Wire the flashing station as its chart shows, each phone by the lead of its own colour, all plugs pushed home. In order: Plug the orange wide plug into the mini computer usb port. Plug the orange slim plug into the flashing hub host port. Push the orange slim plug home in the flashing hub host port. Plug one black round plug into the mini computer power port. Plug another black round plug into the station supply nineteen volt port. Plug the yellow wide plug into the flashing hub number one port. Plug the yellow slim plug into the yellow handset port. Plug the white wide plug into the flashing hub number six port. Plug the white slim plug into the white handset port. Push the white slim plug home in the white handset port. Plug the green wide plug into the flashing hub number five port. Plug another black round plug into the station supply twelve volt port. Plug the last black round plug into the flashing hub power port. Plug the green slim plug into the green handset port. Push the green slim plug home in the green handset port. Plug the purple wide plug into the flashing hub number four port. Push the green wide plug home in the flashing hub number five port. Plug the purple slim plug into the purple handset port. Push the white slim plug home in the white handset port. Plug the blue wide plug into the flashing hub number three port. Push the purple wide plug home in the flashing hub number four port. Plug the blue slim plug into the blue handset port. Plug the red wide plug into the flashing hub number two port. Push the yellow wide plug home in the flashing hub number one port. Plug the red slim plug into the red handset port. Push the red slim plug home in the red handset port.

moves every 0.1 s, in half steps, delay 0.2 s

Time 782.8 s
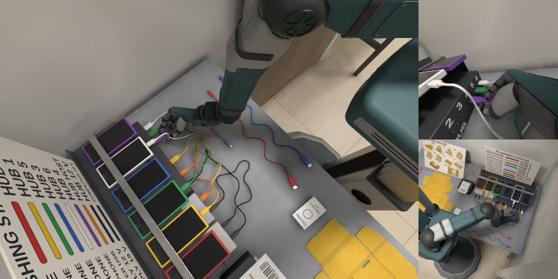C571 R453671307437556446439508579009t515529624i515564625m506543574e524556313

hold
Ri500499499
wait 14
R499500503
R497500504i500501501
hold
hold
R501500502
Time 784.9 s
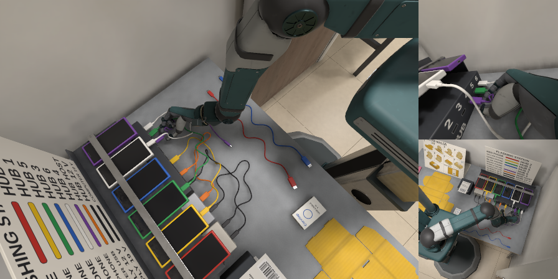C571 R453671308437556446439508579009t515529624i515564625m506543574e524556314

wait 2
Ri499499499
hold
Rt500504500i500493499
Ri500495500
Rt500504500
Rt500504500i500496500
Rt500504500
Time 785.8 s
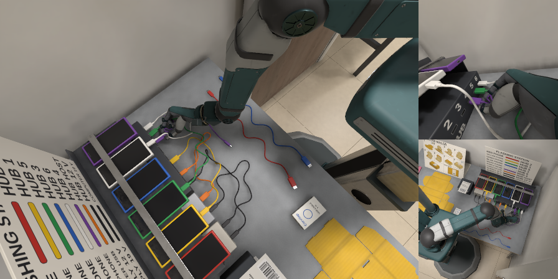C571 R453671308437556446439508579004t515532624i515560626m506543574e524556314

Rt500504500
Rt500503499i501494498
Rt501509497i502488496m500500497
Rt501509497
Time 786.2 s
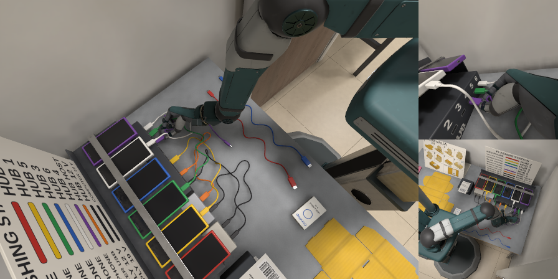C571 R453671308437556446439508579000t515536624i516558626m506543574e524556314

Rt501505499i501496499m500500497
Rm500500497
Rt500503499m500500497
Rt500504499i500497499m500500497
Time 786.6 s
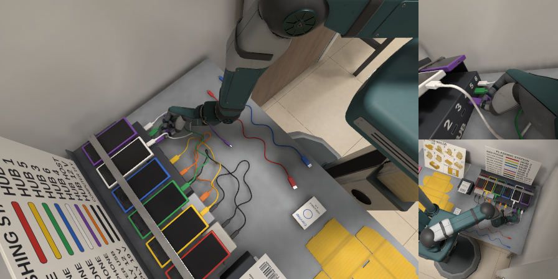C571 R453671308437556446439508579000t515538624i517552624m506543571e524556314

Rt500503499i500498500m500500497
Rm500500497
R500500500t500502500i500499500m500501498
R499500498497500499500
R496500497m500500501
R496500497497500499500
R496500497
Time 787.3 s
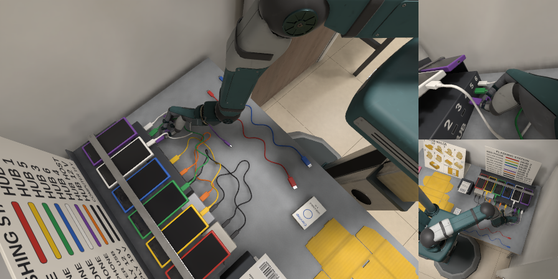C571 R453671308437556446439509579000t515538624i517553625m506544566e524556314

R495500496499500498500i500499500m500500501
R494500497499500498500t501501500m500500502
R493500495497500499500t501500500m500500503
hold
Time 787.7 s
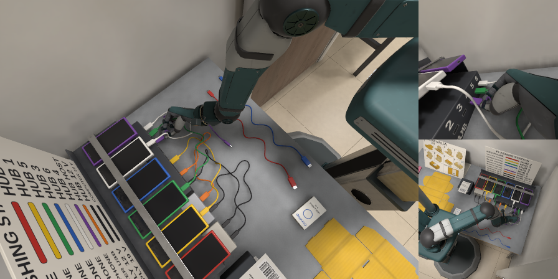C571 R452671307438556445440510579000t514538624i517553625m506544567e524555313

R492500493497500499500i500500501m500500502
R490500494m500500502
hold
R490500494t501501500i500499499
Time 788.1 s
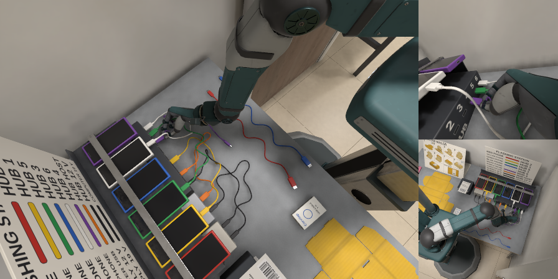C571 R452671307438556445440512579000t514538624i517553625m506544570e524555313

Rt501502500m500500501
hold
hold
Ri500498500
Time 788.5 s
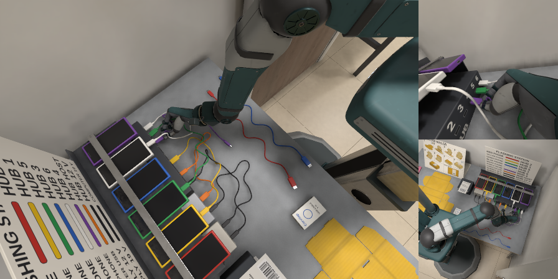C571 R452671307438556445441513579000t514538624i516553626m506544572e524555313

hold
hold
hold
R496500497
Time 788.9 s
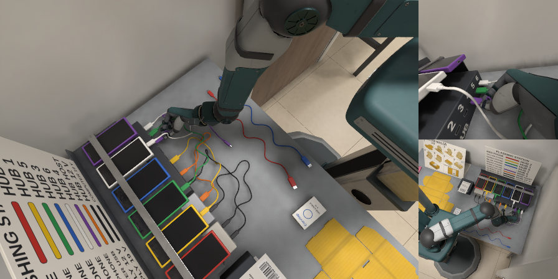C571 R452671307438556445440513579000t514539624i516553626m506544572e524555313

R497500499
R498500501500500500500
R501500502
R501500502
R502500504
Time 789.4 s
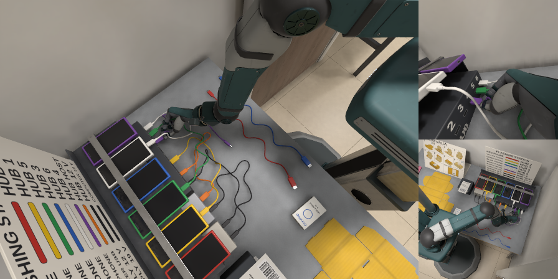C571 R452671307438556445441512579000t514538624i516553626m506544572e524555313

hold
R501500502500500500500
hold
hold
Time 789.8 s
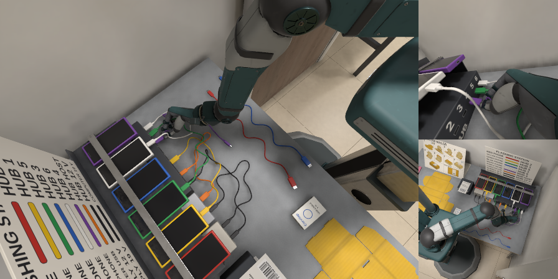C571 R452671307438556445441512580000t515538624i516553626m506544572e524555313

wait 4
Ri500499500m500500501
Rt501498500i500503500
Rt500495500i499507500m500500502
Rt500495500i499508500
Rt500496500i499509499
Ri499506498
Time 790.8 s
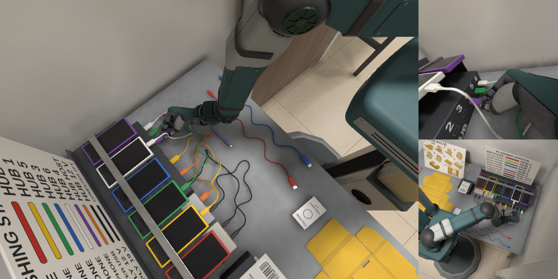C571 R452671308438556445441512580000t515536625i516554626m506544573e524555313

Ri500502499
hold
Ri500499501
hold
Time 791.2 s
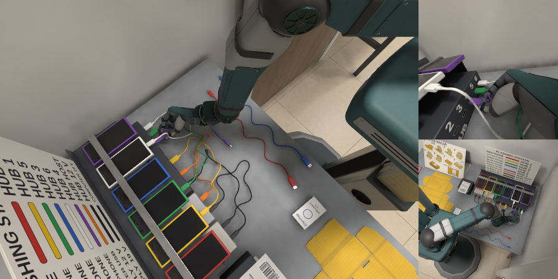C571 R452671308438556445441512580005t515532624i516562625m506544574e524555313

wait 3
R501500502502498504500
R501502502505498504500
R501504502505498504500
R500504500505498504500
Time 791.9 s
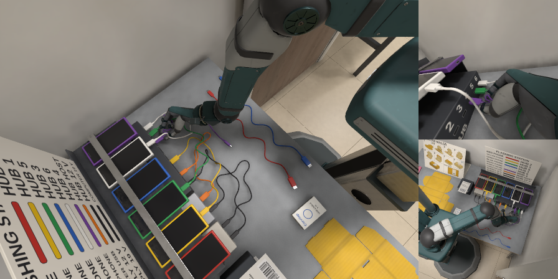C571 R452671308437556445440511580005t515532624i516561626m506544574e524555313

R500502500504498503500
hold
hold
hold
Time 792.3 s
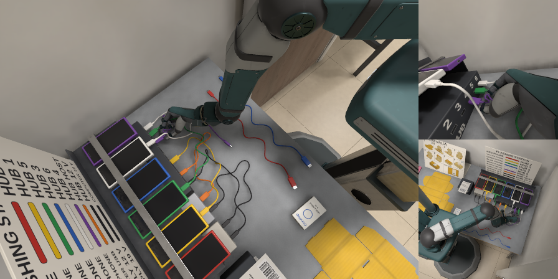C571 R452672308437556446439507579005t515532624i516561626m506544574e524557314

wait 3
R502500499
R501502497
R501502497
hold
hold
Rt500503499i500497499
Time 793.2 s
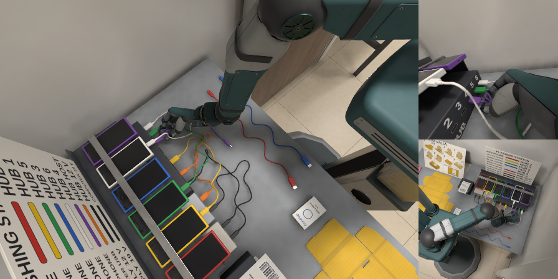C571 R452672307437556446439507579005t515532624i516561626m506544574e524557313

Rt501509498i501491498m500500498
Rt500503499i500497499m500500499
Rt500508498i501492498m500500498
Rt501513495i502488495m500500497
Rt502516494i503485494
Rm500500497
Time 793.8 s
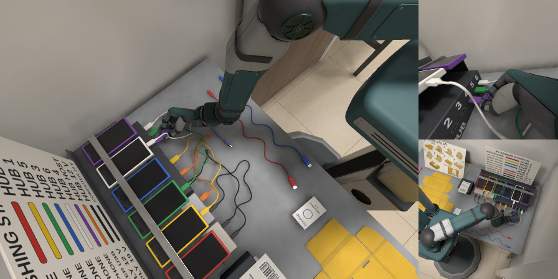C571 R452672307437556446439507579000t515537623i516556624m506544573e524557313

Rm500500497
Rt501515494i502486494m500500497
Rm500500497
Rm500500497
R499498498m500500497
Rm500500497
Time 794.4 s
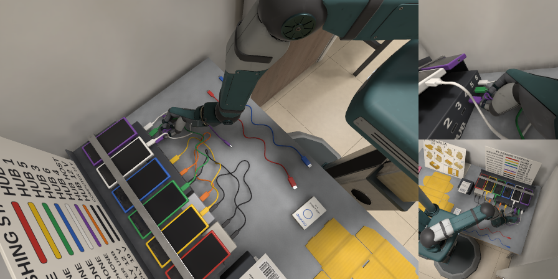C571 R452672308437556446439507579000t516539623i518554624m506544568e524557313

R498498496500500500500
R495498496499500498500m500501498
R494498494
R492498493
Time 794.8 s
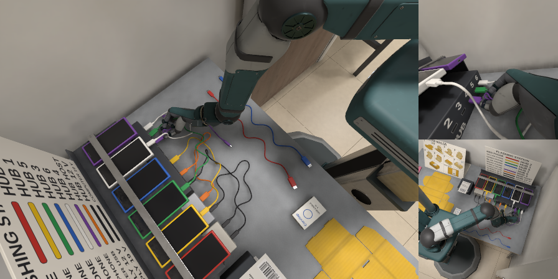C571 R452672307437556446439508579000t516539623i518553624m506544564e524557313

R491498491
R491498491498500501500
R490498490497500499500
R489498488
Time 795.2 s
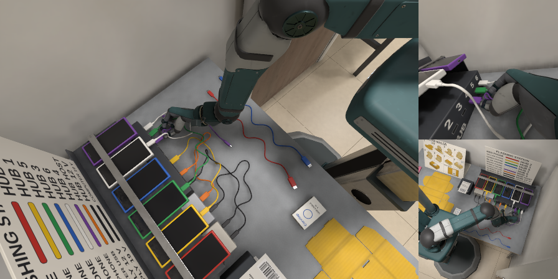C571 R452671307438556445439509579000t516539623i518553624m506545563e524556313

hold
R488498486500498500500
R486500487
hold
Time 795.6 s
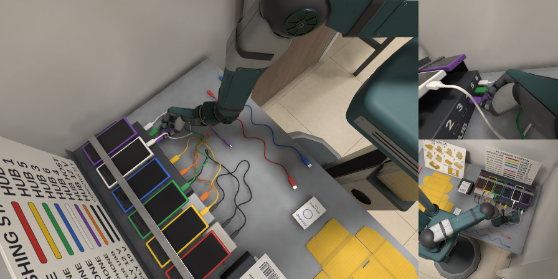C571 R452671307438556445439510579000t516539623i517553624m506545563e524556313

hold
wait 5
R490500490
R493500492499500503500
R494500494
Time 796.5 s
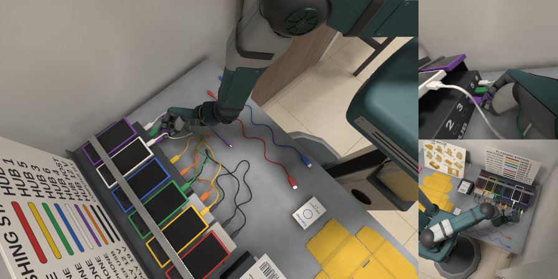C571 R452671307438556445440511579000t516539623i517553624m506545563e524556313

R498500496
R499500498500500500500
R500500500
R501500502
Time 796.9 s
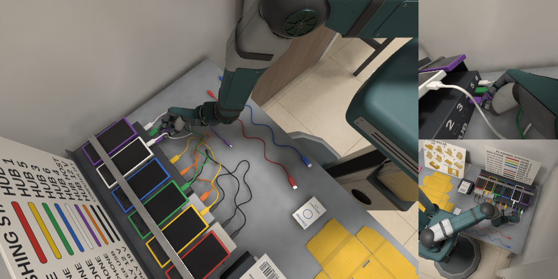C571 R452671307438556445440510579000t516539623i518553624m506545563e524556313

hold
hold
Rt501512496i501489496
Rt500508497i500493497m500499502
Rt499500500i499502500m500500506
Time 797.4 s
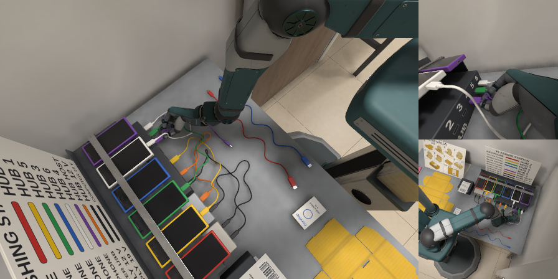C571 R452671307438556445440510579000t516539623i518553624m506545563e524556313

Rt499494501i498508501m500499509
R502500499t499493501i498508501m500499505
Rt500493501i498508501m500500502
Rt500497501i499503501m500500502
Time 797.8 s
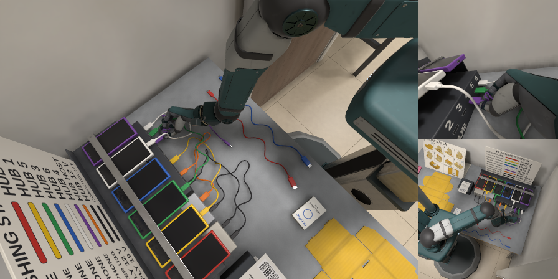C571 R452671308438556445440510579000t515537623i517555624m506544568e524556313

hold
R500500500t500501500i500499500
Rm500500502
hold
R501498502m500500502
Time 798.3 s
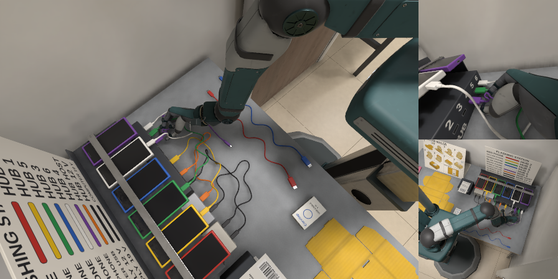C571 R453671307438556445440510579005t515532624i515561625m507544573e524556313

R506492506
R512486509500502500500
R513478511
R508472511500502500500
R501470515501502502500
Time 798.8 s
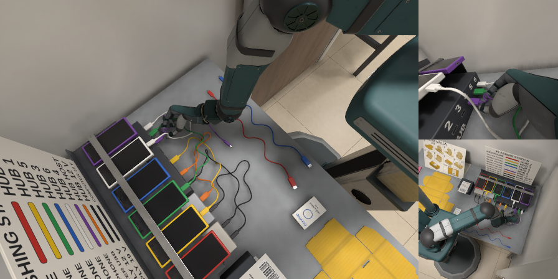C571 R454669309437556446441511580005t515532624i515561625m507544574e524554314

R493470520501502502500
R484482525503504501500
R477494529504502503500
R479510520504502503500
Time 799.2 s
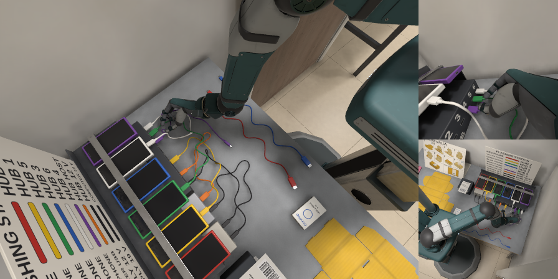C571 R454663312436556447442509581005t515532624i515561625m507544574e525549316

R484518509
R488522500
R492522498
R496514497501500502500
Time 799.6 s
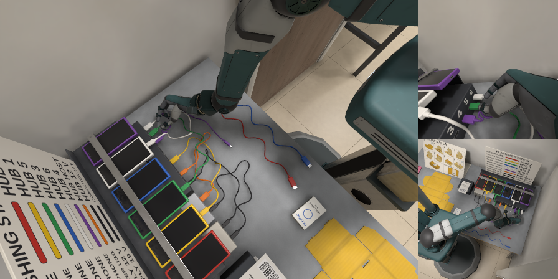C571 R450666315435556449443507582005t515532624i515561625m507544574e525551318

hold
R500500500500500500500
hold
hold
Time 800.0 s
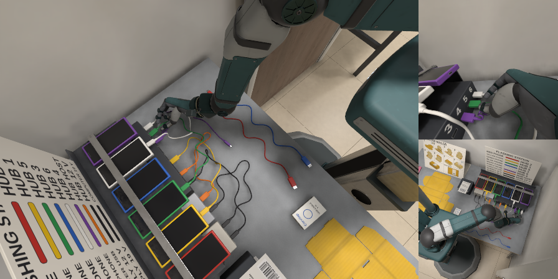C571 R449668315435556449442507581005t515533624i515561625m507544574e524554317

hold
Rt500499500
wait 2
R498506501t500502500i500498500
R496512500t500508498i501492498m500500498
R495514498t500503499i501497499m499500500
R496514497t500509497i501491497m500500498
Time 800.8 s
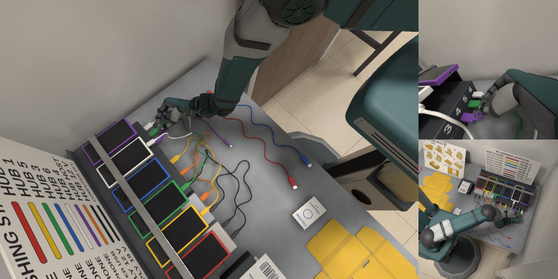C571 R449669315435556449442507581003t516533624i516560625m507544574e524555317

R497512499t500499500i500501500m500500501
R497508499t500505499i500495499m500500498
Rt501509497i502492497m500500497
R500504500t500506498i501494498
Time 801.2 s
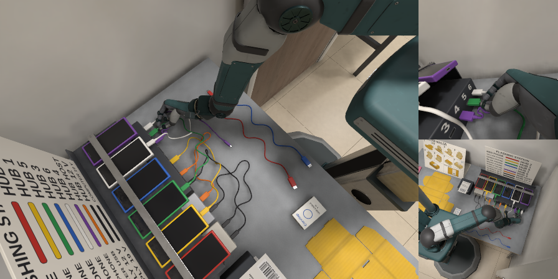C571 R448671315435556449442507581000t516539622i517554623m506544573e524558317

R500502500t500500501i500500501m500500497
Rt499497501i499503501m500500497
Rm500500497
Rt500501500i500499500
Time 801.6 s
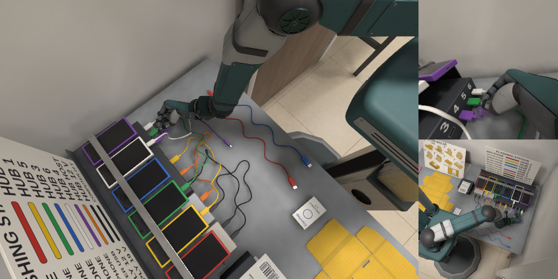C571 R448672315435556449442507581000t516541622i517553623m506544570e524558317

Rt500504499i500497499m500500498
Rt501505499i501496499
Rt500499501i500502501m500500507
Rt500503500i500499500m500500505
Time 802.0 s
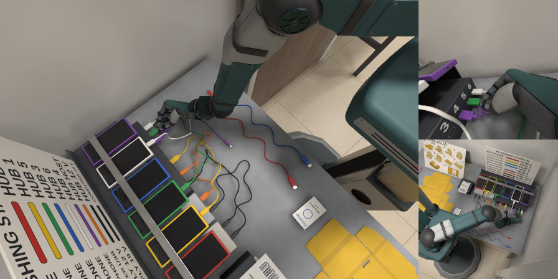C571 R448672315435556449442507581000t516540623i517553624m506544567e524558317

Rt500503499m500500503
Rt500504499i500497499m500500498
Rt500503499m500500497
Rm500500497
Rm500500497
Rm500500497
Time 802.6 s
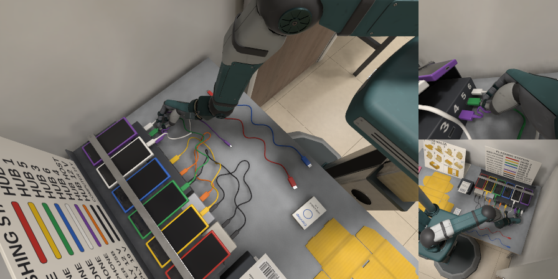C571 R448672315435556449442507581000t515540623i517553624m506544570e524558317

Rm500500497
hold
R499500498
R498500496500500500500
R497500495
R499498494499500498500
R498498492t501503499
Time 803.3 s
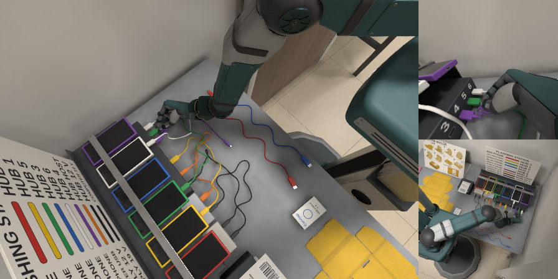C571 R448672314435556448442507581000t515540623i517553624m506544566e524558317

R496498493
R496498493499500498500
hold
R494498494498500501500
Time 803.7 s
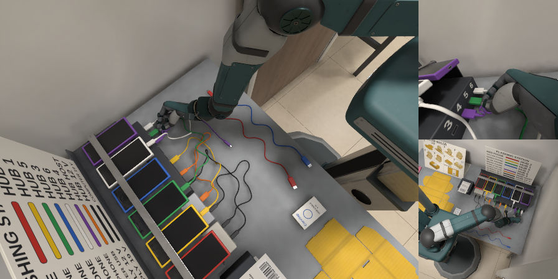C571 R448671313436556448442509581000t514542623i517552624m506544566e524558316

R493498492498500501500t501502499i500497499
R492498490t501503499m500501499
R491498491t500495502i499504502m500500506
R491500491500500500500t500494502m500501507
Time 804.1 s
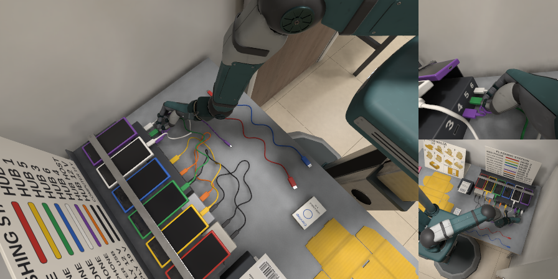C571 R448671313436556447442510581000t515542623i517553624m506544566e524557316

Rt501494502i499505502m500499510
Rm499499508
Rt501497501m499500507
Ri499504501
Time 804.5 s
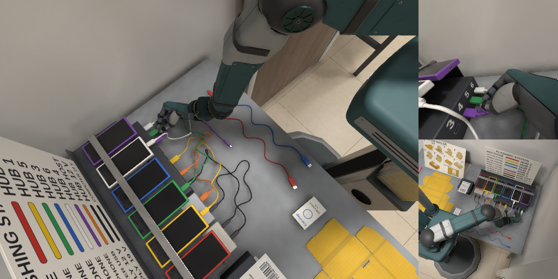C571 R448671313436556447442510581000t515537624i516555625m507544574e524557316

Ri499505501m500501503
Rm500501500
hold
Rt500499500
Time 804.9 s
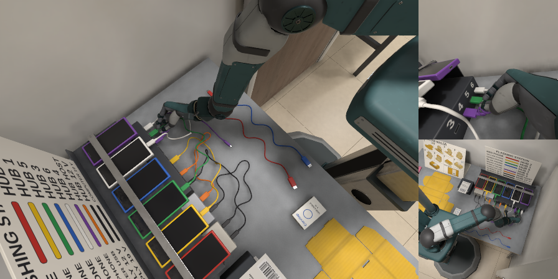C571 R448671313436556447442510581000t515536625i516555625m506544579e524557316

Ri499505501
R489500492m501500499
R490500494t500499500
R492500498t500499500m501500498
R494500501t499500500m500499497
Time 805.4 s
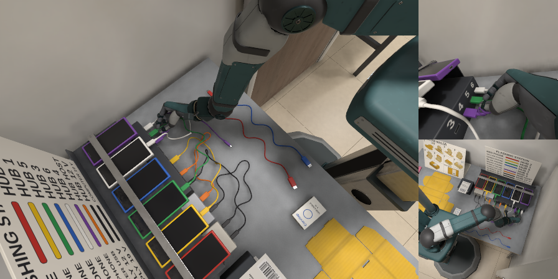C571 R448671313436556447442510581000t515536625i516556625m506544578e524557316

R499502503500502500500i500502501
R504500507t500501500i500500501m500499498
R504500507i500498500m500499498
R502500508500502500500t501501500i501496499
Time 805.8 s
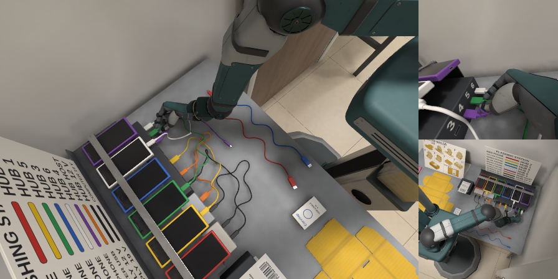C571 R447671313436556447442510581001t515536625i515561626m506544575e524557316

hold
Rm499500500
hold
R501500497t500499500m499501501
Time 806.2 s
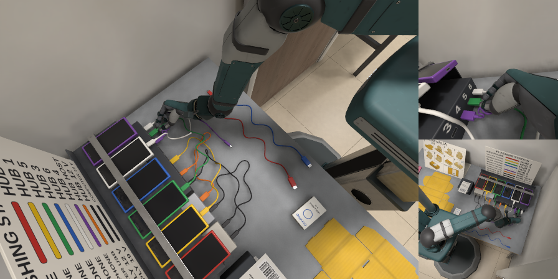C571 R448671314435556448443510582000t515537625i516557626m506543573e524557317

Rt500496500i499504500m500501501
hold
Rt500496500
Rt500497500
Rt500497500
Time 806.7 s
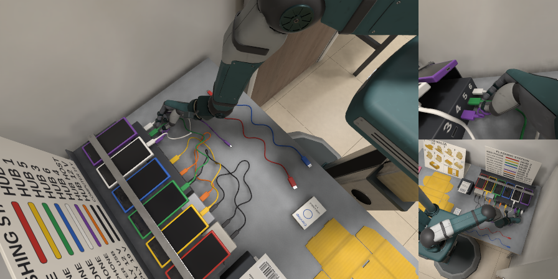C571 R448671314435556448443510582002t515535625i516560626m506544574e524557317

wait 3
R501502502501500502500
R501502502504498503500
R499504503504498503500m501500500
R499504503504498503500
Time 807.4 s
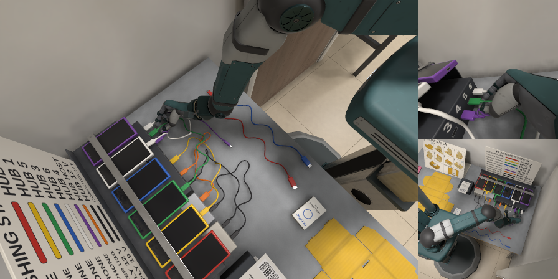C571 R448671314435555448443510581004t515533624i516560626m506544574e524557317

R501504502
hold
Rt499499500
hold
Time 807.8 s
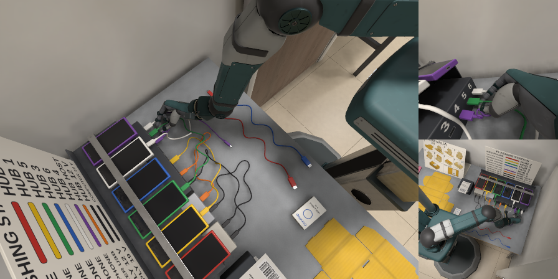C571 R447672314435556448442507581004t516533624i516560626m507544574e524558317

hold
Rm499499500
Ri500501499
hold
Rt499499500
Ri499502500
Rm500501500
R500502500i499503501
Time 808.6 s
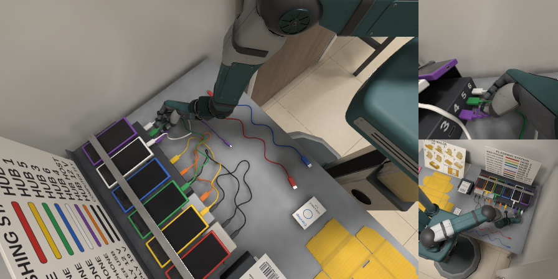C571 R448672314435556449442507581004t515533624i516560624m506543575e524559317

R499504498
Rt499499501
Ri499501501
hold
Rt499499500
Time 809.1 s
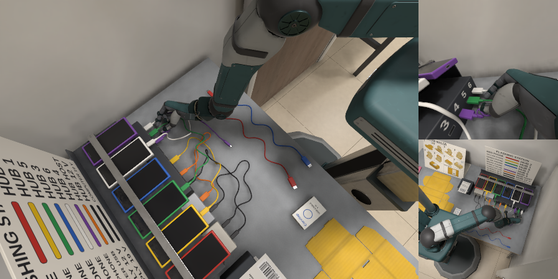C571 R448672314435556448442507581005t515533624i515562625m506544574e524559317

Rt499504500i500495500
Rt500507498i501493498m500500499
Rt500504500i501495500m500499500
Rt501507498i501492498m500499499
Rt501512496i502488496m500500497
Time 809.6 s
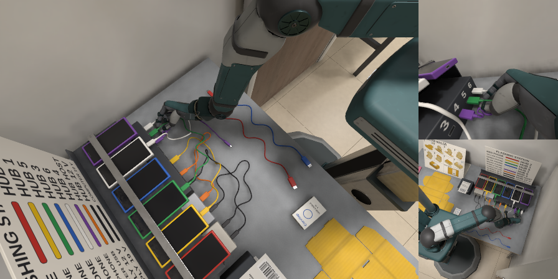C571 R448672314435556448442507581000t515537624i516557625m506544574e524559317

Rt500499500i500501500m500500501
Rm500500501
Rt500497501m500500502
Rm500500501
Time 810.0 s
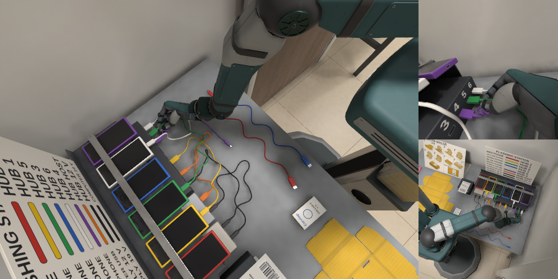C571 R448673314435556448442507581000t515539624i516555625m506543573e524559317

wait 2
R499498498
R498498496499500498500
R497496495t500501500
hold
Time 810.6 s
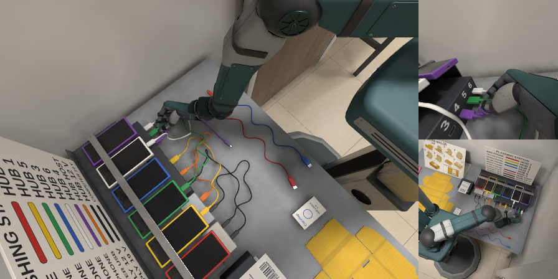C571 R447672314435556448442507581000t515537624i516557626m506543575e524559317

R498498496497500499500
R497498495
R497496495t501500500i500499500m500500499
R495498496
